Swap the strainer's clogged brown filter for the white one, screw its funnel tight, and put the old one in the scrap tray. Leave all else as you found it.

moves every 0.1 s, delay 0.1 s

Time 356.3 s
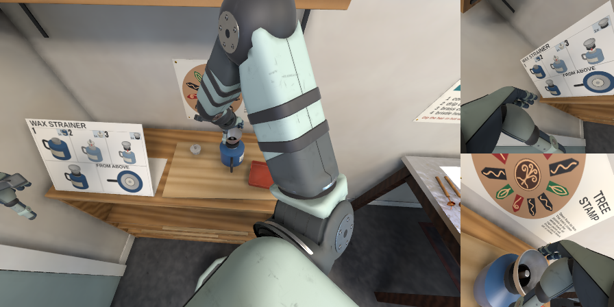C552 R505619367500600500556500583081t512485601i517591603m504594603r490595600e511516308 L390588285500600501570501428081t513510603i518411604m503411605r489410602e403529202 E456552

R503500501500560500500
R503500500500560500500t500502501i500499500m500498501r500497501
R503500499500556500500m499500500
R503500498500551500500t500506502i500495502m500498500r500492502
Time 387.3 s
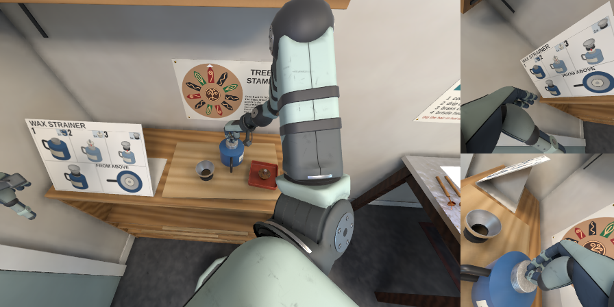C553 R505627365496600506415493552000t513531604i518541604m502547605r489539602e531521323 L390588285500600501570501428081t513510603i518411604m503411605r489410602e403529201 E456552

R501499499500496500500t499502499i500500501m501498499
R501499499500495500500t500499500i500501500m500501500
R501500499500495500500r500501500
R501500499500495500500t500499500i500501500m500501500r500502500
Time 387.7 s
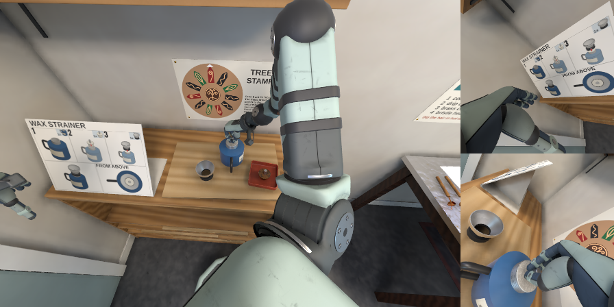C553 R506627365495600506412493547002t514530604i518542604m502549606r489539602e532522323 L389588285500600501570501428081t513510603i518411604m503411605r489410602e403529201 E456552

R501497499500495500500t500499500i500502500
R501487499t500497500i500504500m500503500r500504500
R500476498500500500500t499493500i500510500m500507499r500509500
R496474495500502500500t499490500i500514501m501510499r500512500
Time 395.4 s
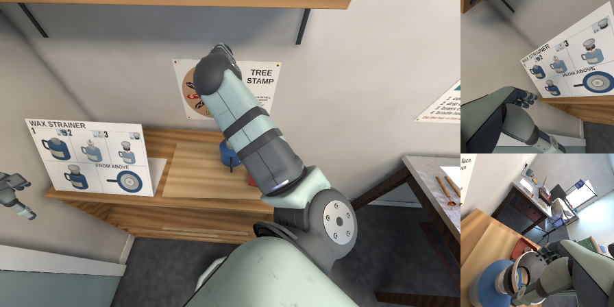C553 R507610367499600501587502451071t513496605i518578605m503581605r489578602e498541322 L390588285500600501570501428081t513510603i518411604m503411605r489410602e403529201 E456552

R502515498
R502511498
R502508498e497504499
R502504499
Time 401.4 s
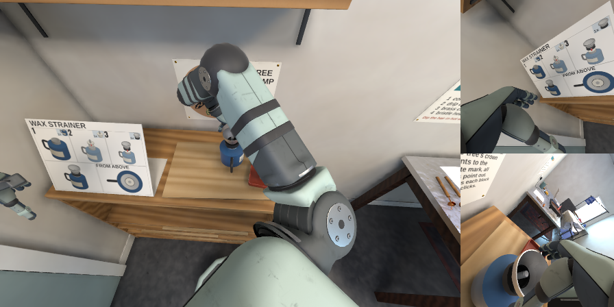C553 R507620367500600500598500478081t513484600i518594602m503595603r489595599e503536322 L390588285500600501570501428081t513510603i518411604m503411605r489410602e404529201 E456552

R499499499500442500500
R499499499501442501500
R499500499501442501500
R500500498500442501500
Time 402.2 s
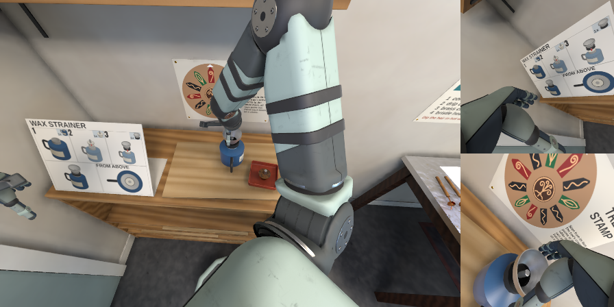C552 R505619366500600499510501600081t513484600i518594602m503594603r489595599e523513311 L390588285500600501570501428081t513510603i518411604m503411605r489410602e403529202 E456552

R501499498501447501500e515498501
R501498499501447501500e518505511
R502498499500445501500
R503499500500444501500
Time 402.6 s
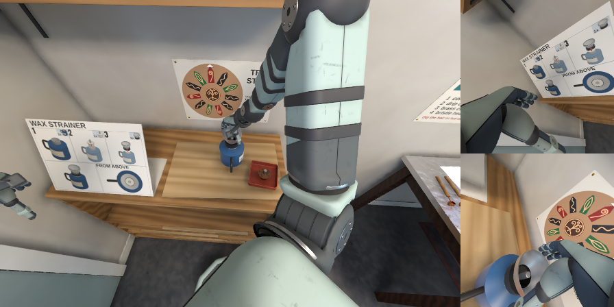C552 R505619365500600500437500578081t513484600i518594602m503594603r489595599e533512312 L390588285500600501570501428081t513510603i518411604m503411605r489410602e403529202 E456552

R504499500500443501500
R504500499500442500500
R503500499500441500500
R502500499500442500500
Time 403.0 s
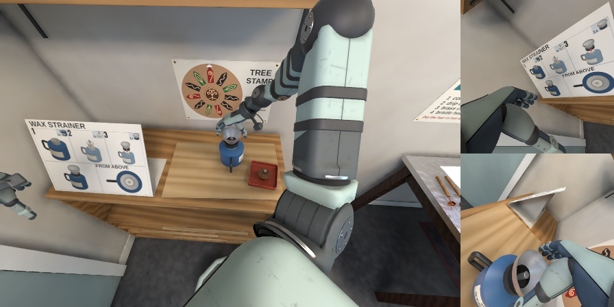C553 R506619365500600500400500505081t513484600i518594602m503594603r489595599e543520321 L389588285500600501570501428081t513510603i518411604m503411605r489410602e402529201 E456552

R502499500500442501500
R503499500500443500500
R504499500500442500500
R502499499500443500500
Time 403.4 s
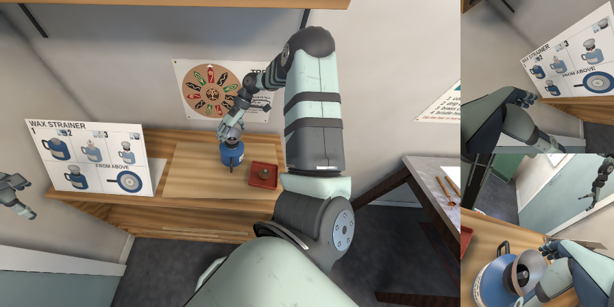C553 R507619365500600501430500428081t513484600i518594602m503594603r489595599e541533331 L390588285500600501570501428081t513510603i518411604m503411605r489410602e403529201 E456552

R502500500500443500500
R501499500500442499500e475525509
R500499500500442499500
R499499499500444500500t500503502i500497502m500497502r500498502e458506495
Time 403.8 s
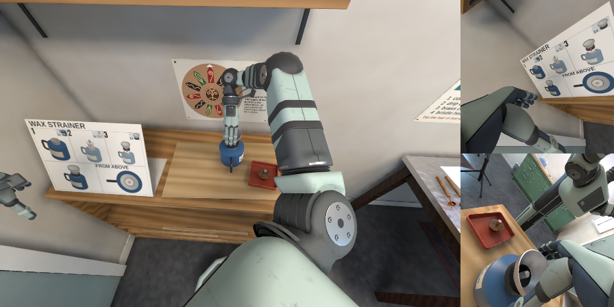C553 R507619366500600500508500400081t513484600i518594602m503594603r489595599e533545337 L390588285500600501570501428081t513510603i518411604m503411605r489410602e403529201 E456552

R499500499500448500500t500503501i500497501m500498500r500497502e448497486
R500499498500454499500t500512503i500492502m500496501r500493503e443495479
R500499498500463499500t500502501i500496502m500497501r500498501e445501476
R500498498500475500500t500503502i500497501m500495502r500496501e458504479
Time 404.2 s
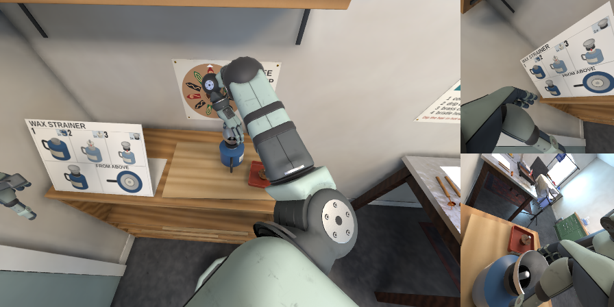C553 R507620367500600500573500431081t513491603i518587605m503591604r489590602e512545332 L390588285500600501570501428081t513510603i518411604m503411605r489410602e403529201 E456552

R501498499500488500500t500503502i500501500m500492501r500494500
Rt500508502m500490501r500491500
R503500499t500509501m500489500r500490500
Rt500504500m499500500r500495500
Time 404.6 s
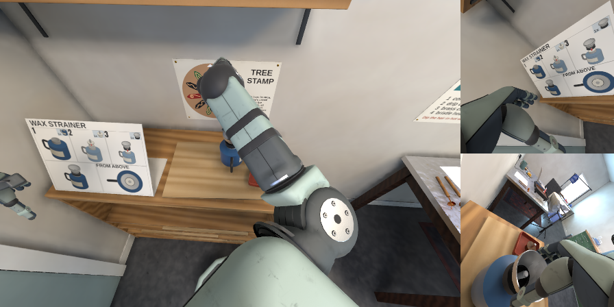C553 R507619367500600500583500444077t513495605i518587605m503583605r489583602e501546326 L390588285500600501570501428081t513510603i518411604m503411605r489410602e403529201 E456552

Rt500506501i500496501m500498500
Rt501519502i500489502m501495500
Rt501532501i499483503m501490500
Rt501532500i499485502m500489500r500496500
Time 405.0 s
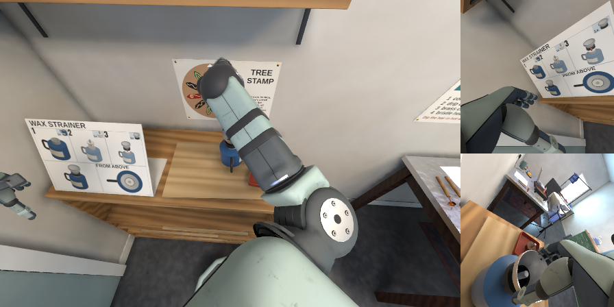C553 R507619367500600500583499444072t513498605i518582606m503583605r489580602e501546326 L390588285500600501570501428081t513510603i518411604m503411605r489410602e403529201 E456552

Rt501532498i499484502m500487499r500493501
hold
hold
Rt500532498r501495500
R502501498500505501500
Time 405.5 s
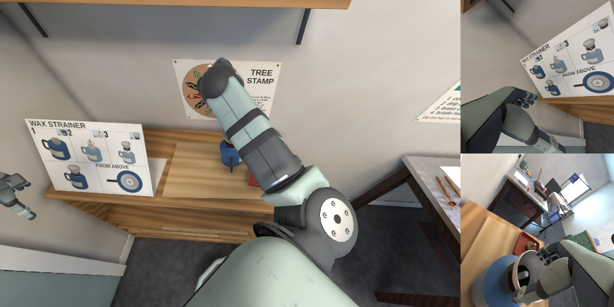C553 R507619367500600500583499444070t514499605i518582606m503582605r489578602e501546326 L390588285500600501570501428081t513510603i518411604m503411605r489410602e403529201 E456552

R503502498501516501500e523491510
R503503497501530500500
R503504496500541500500
R503504496500549501500
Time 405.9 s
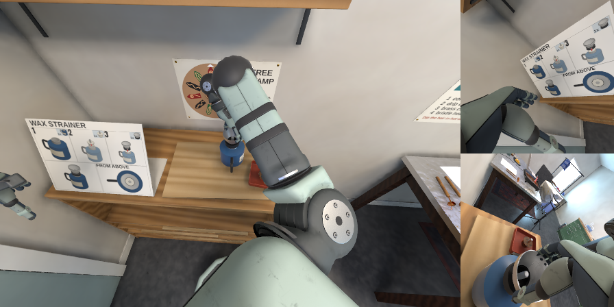C552 R507619367501600501568500427070t513499605i518582606m503582605r489578602e510543330 L390588285500600501570501428081t513510603i518411604m503411605r489410602e404529201 E456552

R503504496500555501500
R502504495500559500500
R501504495500559500500
R500504495500559500500
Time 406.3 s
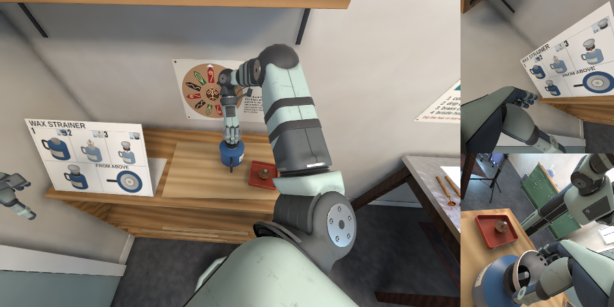C553 R507619366500600500498500400070t513498605i518581606m503581605r489578602e531540335 L390588285500600501570501428081t513510603i518411604m503411605r489410602e403529201 E456552

R499504495500560499500
R499504496500560499500
R498504496500560499500
R498504496500560499500
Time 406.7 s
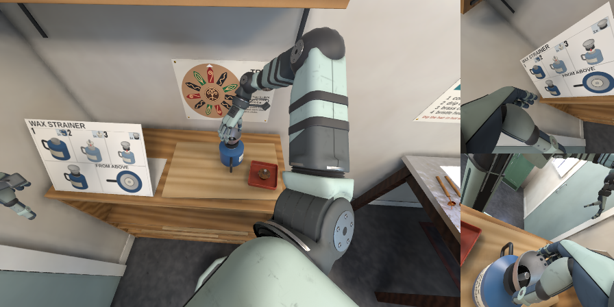C553 R507620365500600500424500435070t513498605i518581606m503581605r489578602e547532331 L389588285500600501570501428081t513510603i518411604m503411605r489410602e403529201 E456552

R497504497500559499500
R497504498500559499500e516482480
R497504498500559499500
R498505498499559499500
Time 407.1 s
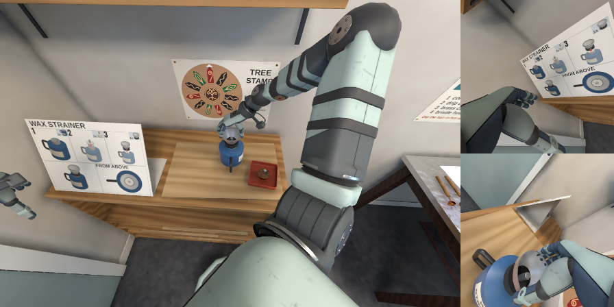C552 R505620365500600500401500515070t512498605i518581606m503581605r489578602e556523322 L389588285500600501570501428081t513510603i518411604m503411605r489410602e402529202 E456552

R498505499499556499500
R499505499499554498500
R500505499499551498500
R500505500499548499500
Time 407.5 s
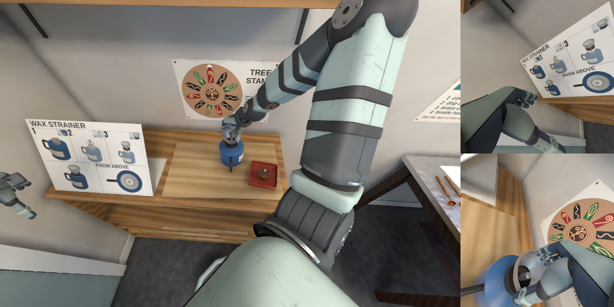C552 R504620366499600500444500583070t511498605i518581606m503582604r489579602e548515316 L389588285500600501570501428081t513510603i518411604m503411605r489410602e402529202 E456552

R501505500499549499500
R502505500499550499500
R502505500499553499500
R502505500499556499500
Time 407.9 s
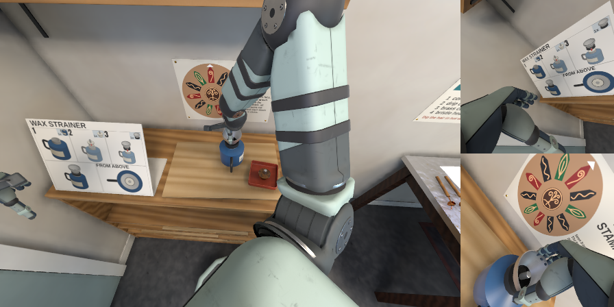C552 R505620367499600501511499599070t512499605i518582606m503582604r489579602e523513311 L389588285500600501570501428081t513510603i518411604m503411605r489410602e403529202 E456552

R503505500499558499500
R503505500499559500500
R504505500499558500500
R504505499499555500500
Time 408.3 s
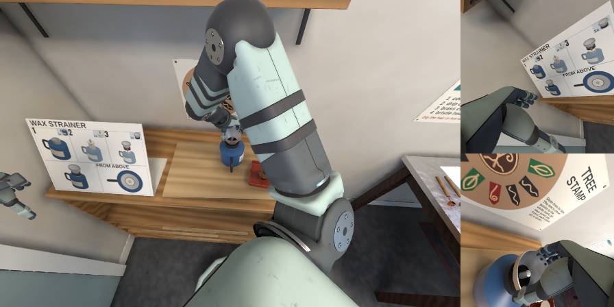C552 R505620367500600501581500559070t513499605i518582606m503582604r489579602e507521312 L390588285500600501570501428081t513510603i518411604m503411605r489410602e403529202 E456552

R503505498499548500500
R503506498499539500500
R503506498499529500500i498486502m501487501r501494500
R502506498499520500500
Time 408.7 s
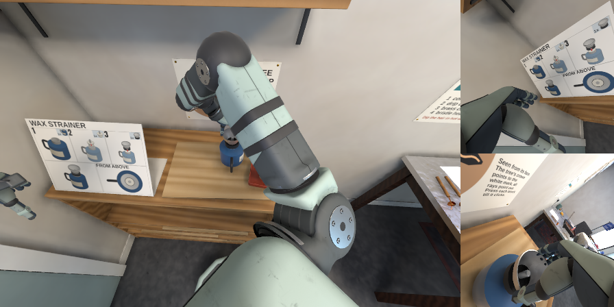C553 R506620367500600501600500494070t513499605i518582606m503582604r489578602e502531318 L390588285500600501570501428081t513510603i518411604m503411605r489410602e403529201 E456552

R502506498500515500500
R502506498500513501500r501496500
R502506498499512501500
R502506498499512500500
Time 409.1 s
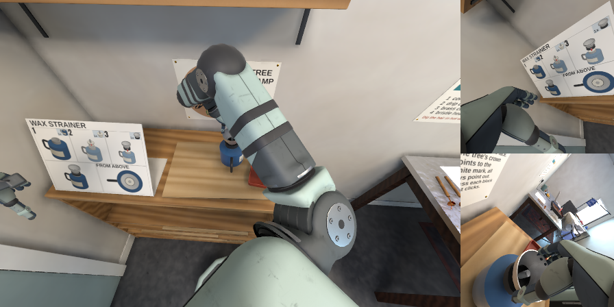C552 R507620368500600501595500469071t514499605i518582606m504582605r489578602e502536322 L390588285500600501570501428081t513510603i518411604m503411605r489410602e403529202 E456552

R502506498499512500500
R502506498500513500500
R501506498500512501500
R501506497500508501500
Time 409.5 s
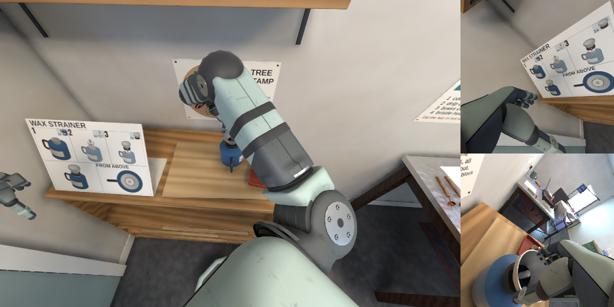C552 R507620367501600500588500453071t512499605i518582606m504582605r490579602e501539323 L390588285500600501570501428081t513510603i518411604m503411605r489410602e403529202 E456552

R501500499500499500500t504532499r500493501
hold
hold
Rt504532499r500494500
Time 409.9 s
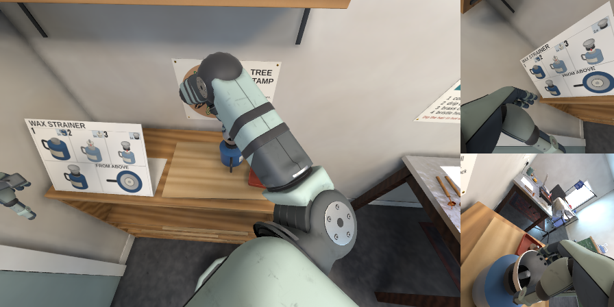C553 R507620367501600500587499451071t511499605i518582606m504582605r489579602e501540323 L390588285500600501570501428081t513510603i518411604m503411605r489410602e403529201 E456552

hold
Rt504527500i498488502m500489500r500495500
R500501499500499500500t501511501i499495501m500495500r500498500
R500501499500497500500t499500500i500499500m500501500r501500500
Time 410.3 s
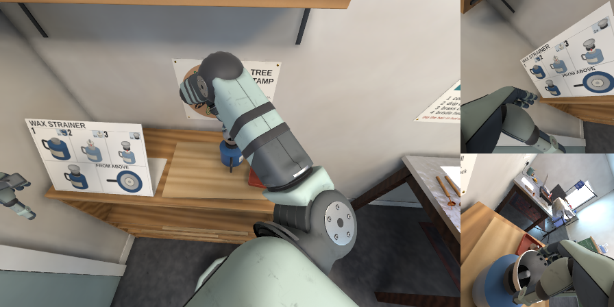C553 R507620367500600500587500451071t512499605i518582606m504582605r489579602e501539323 L390588285500600501570501428081t513510603i518411604m503411605r489410602e403529201 E456552

R500501499501496500500t500499500i500501500r500501500
R500500499501496501500m500501500r500501500
R501500500500495501500t499500500m500501500r500502500
R501499500500495500500t499499500i500501500m500502500r500503500
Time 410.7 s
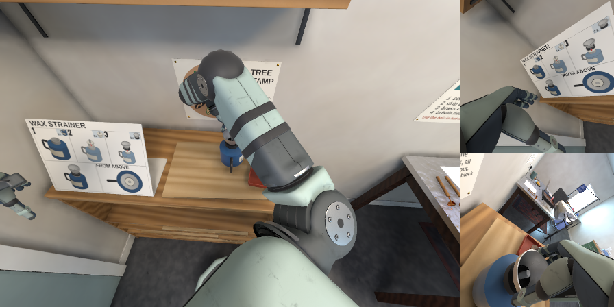C553 R507620367500600501590500456076t512496605i518585606m504584605r489580602e501538323 L390588285500600501570501428081t513510603i518411604m503411605r489410602e403529201 E456552

R501490499t499493499i500507497m500507500r500507500
R501478497500499500500t500489496i500512494m500510498r500513498
R505473487i500510494m500508497
R509475475t501494497i500506496
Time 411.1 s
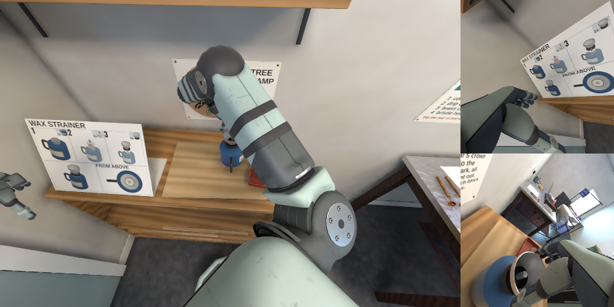C553 R507616367500600501592500460081t511490603i518589604m504590605r489588602e501535320 L390588285500600501570501428081t513510603i518411604m503411605r489410602e403529201 E456552

R513479463500499500500i500501499
R515482455i500499501
R516483452i500499501
R516484453t500500499
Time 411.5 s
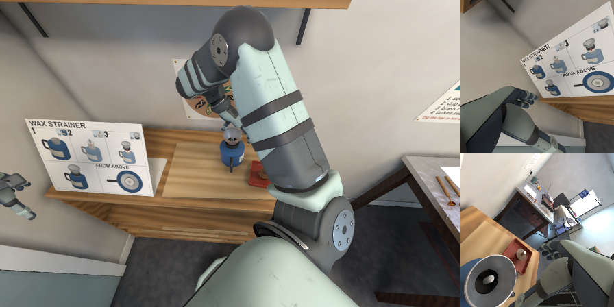C553 R511607353500600501592500461081t512484601i518595601m504595603r489594600e512521315 L390588285500600501570501428081t513510603i518411604m503411605r489410602e403529201 E456552

R516484454t500501500
R515485455
R513487462
R509491472
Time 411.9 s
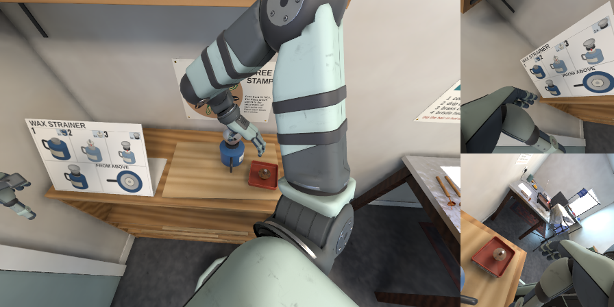C553 R518600334500600501592500461081t513485600i518594602m504595603r489594600e527510308 L390588285500600501570501428081t513510603i518411604m503411605r489410602e403529201 E456552

R505495485
hold
R500500499500499500500
hold
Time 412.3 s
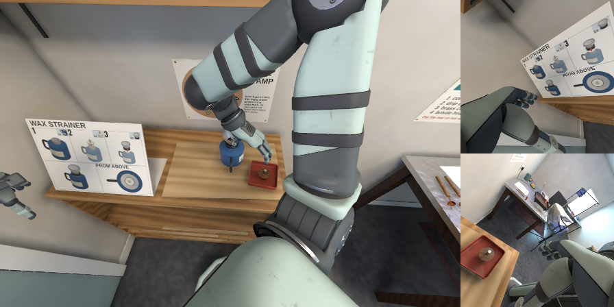C552 R520598327500600501592500461081t513485601i518594602m504595603r489594600e532507305 L389588285500600501570501428081t513510603i518411604m503411605r489410602e403529202 E456552

R501500499500500500500
hold
hold
hold
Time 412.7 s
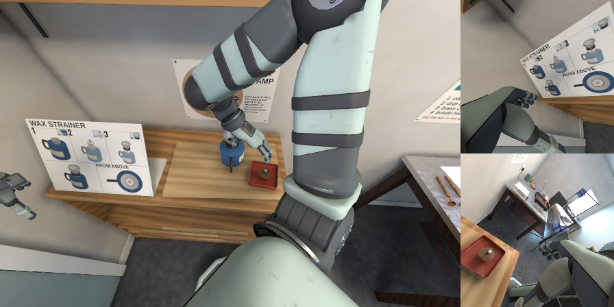C552 R520598327500600501592500462081t513485601i518594602m504595603r489594600e532507305 L390588285500600501570501428081t513510603i518411604m503411605r489410602e403529202 E456552

hold
R501499499
hold
hold
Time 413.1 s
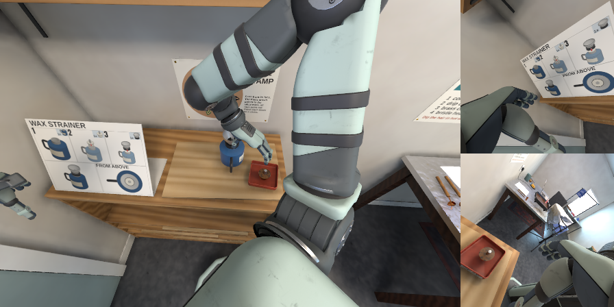C553 R520598327500600501592500461081t513485601i518594602m504595603r489594600e532507305 L390588285500600501570501428081t513510603i518411604m503411605r489410602e403529201 E456552

hold
hold
hold
